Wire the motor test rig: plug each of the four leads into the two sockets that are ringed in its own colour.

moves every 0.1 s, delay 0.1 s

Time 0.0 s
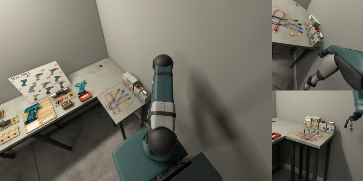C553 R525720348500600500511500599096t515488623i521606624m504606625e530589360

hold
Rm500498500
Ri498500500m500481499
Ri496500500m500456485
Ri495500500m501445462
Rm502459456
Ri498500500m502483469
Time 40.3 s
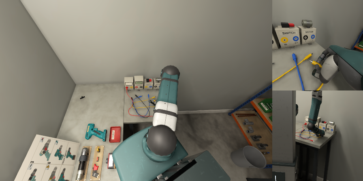C553 R544735395467582546577496563000t517536606i519556608m507545563e544607361

R483467507498501507500t502514492i503486490m500501498
R474462511497503512500t501510495i502489493
R464466514495505517500
R456473515492507520500t501512493i502487491
R450483518490509522500t502515492i502485490m500499501
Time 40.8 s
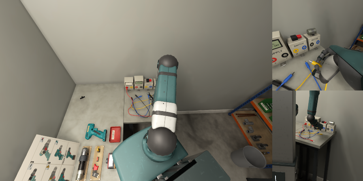C553 R531718400454577544580515558000t517536606i520556608m507546561e536589360

R447492519488511522500t502512493i501487492
R445498520487513520500t503515492i503485490
R445500519486514518500t503517490i504483488
R445502519485515516500t503519488i504482486
R447505518485515514500t503521487i505480485
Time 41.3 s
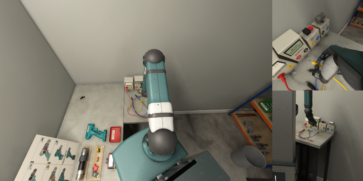C553 R504715410437566540578554533000t517536606i519556608m507545562e518581358

R452511516486515511500t504522486i505479484
R461517514489513508500
R475521511493508505500
R488522507497504502500
R497518504t503519487i504481485
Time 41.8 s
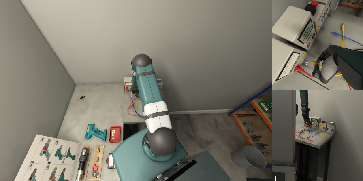C553 R485723417436564541572569505000t517536606i519556608m507545562e504587358

R500512502t503516491i504484489
R500506501500500500500t502511494i503487492m500501499
Rt501509495i502489493
Rt502510495
Rm500500501
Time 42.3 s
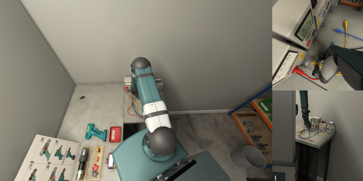C553 R484727418436564541572569505000t517536606i518556608m507546561e503593360

hold
hold
hold
R501499506498499499500
R501499513496498498500
R502498516495498498500
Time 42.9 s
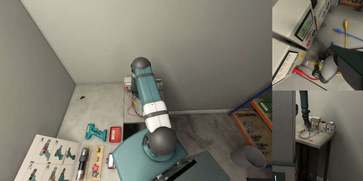C553 R484727419436565540572569504000t517536606i519556608m507546562e503593360

R502498515495498498500
R501499509
R501500504
R500500500
hold
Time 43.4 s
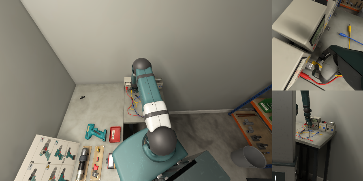C553 R485727424437569535574567502000t518536606i519556608m507546562e504595360

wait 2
R500500501
R500501503
R500501504
hold
R500500503
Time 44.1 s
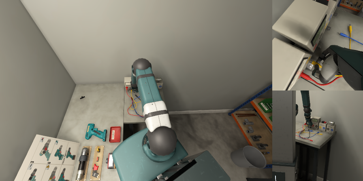C553 R485727425437569535574567502000t518536606i519556608m507546562e504595361

R500500503
R500499503
R500499504
R500499505t501511494i502488492
R500500506t502513493i503486490
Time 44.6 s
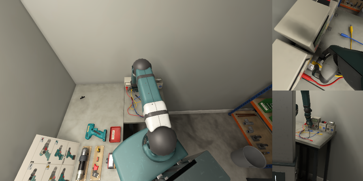C553 R485727427437569535574567502000t517536606i519556608m507546562e505596361

R499499507500500500500t502515491i502484488
R498498507t503517490i501481486
R499498506t505519488i504480484
R499499507t505521487i505479483
R499499508
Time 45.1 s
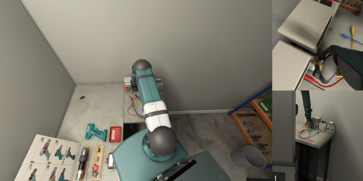C553 R485727429437569534574567502000t516536606i519556608m507546562e505597361

R498498509
R498498510
R498498509
R498498508
R498498507
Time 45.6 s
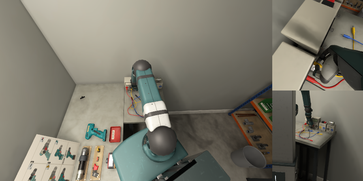C553 R484727430437570534574567501000t515536606i518557608m507546562e505598362

R499499503
R500500500
R501500498
R501500497
hold
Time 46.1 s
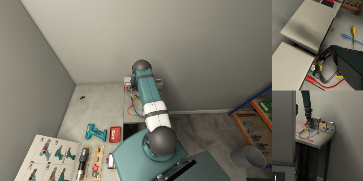C553 R485727430437569535574567502000t516536606i518556608m507546562e505598361

hold
Rt504516490i504483488
Rt501506497i501494496
Rt500499500i500501500
R500500498t500497500i500503500
Rt499495500i499505500
Rt500492501i499509499m500499505
R500500500i499506499m500499506
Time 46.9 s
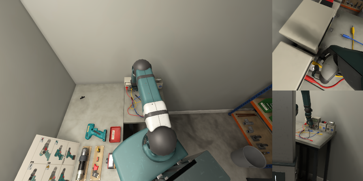C553 R485727429437569535574567502004t517533606i518559608m507546562e505597361

Rt501499500m500500506
Rm499500506
Rm499499505
Ri500499500m500499504
R502497498
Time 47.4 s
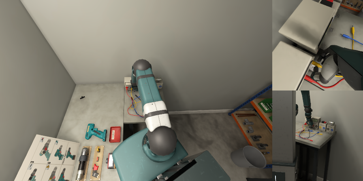C553 R485727429437569535574567502010t517529607i517565607m506544572e505597361

R505494496500501500500
R509487492500502500500m500500501
R513481486499502500500
R517478478497504500500
R521478469493507500500
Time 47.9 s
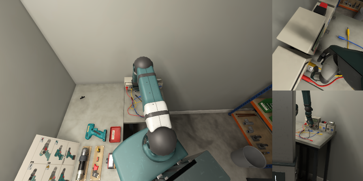C553 R488722425437569536574567500009t517530606i518564608m506543574e506591360

R526484460486512500500
R529491453480516499500
R531496449477518498500
R531498448476519498500
R532499448476520497500
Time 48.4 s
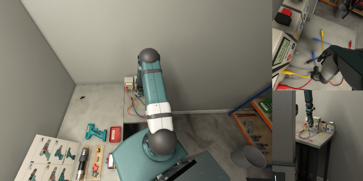C553 R501715405446578530571562468009t517530606i518564608m506543574e512578356

R532500448476521496500
R532500448476521496500
R531501447476521495500
R530504448476521495500
R530509450476522494500
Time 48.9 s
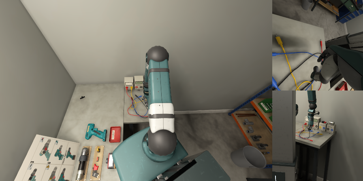C553 R519716377459590513554536424009t517530606i518564608m506543574e522576355

R528518453477521494500
R525526457479519495500
R518526468484515496500
R511520479490510497500
R505511489495505499500
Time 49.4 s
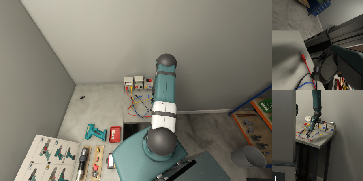C553 R533725354468594492525500403009t517530606i518564608m506543574e534589360

hold
hold
R499500501
hold
R499500500500500500500
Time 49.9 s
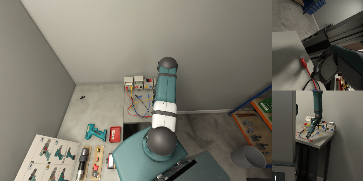C553 R534728351468594489521495402009t517530606i518564608m506543574e537593360

R502501503500502499500
R507503507500505497500
R511507511501507496500
R512513512501508495500
R510516510501507496500
R505515505
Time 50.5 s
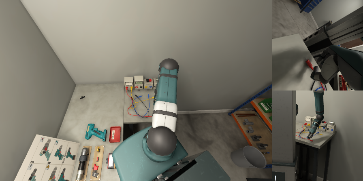C553 R538731355473596492512495401009t517530606i518564608m506543574e539597361

R501512501
R500509500
R500506500
hold
hold
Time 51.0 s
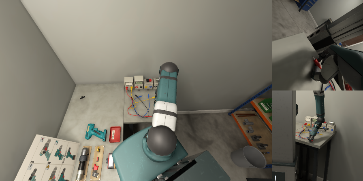C553 R540736356474596493509495401009t517530606i518564608m506543574e541602361

Rt501504500i501495500
hold
hold
Rt500502501i500496501
Rt500502501i500496501
